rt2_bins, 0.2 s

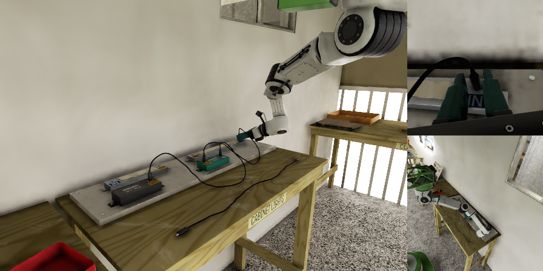R 889 -424 58, 92 9 -38, 10 -99 0, 24. Base. Camera 245 740 416, 59 -77 -26, -79 -61 0

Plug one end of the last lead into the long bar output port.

0 118 127 136 116 140 138 189 128 128 128
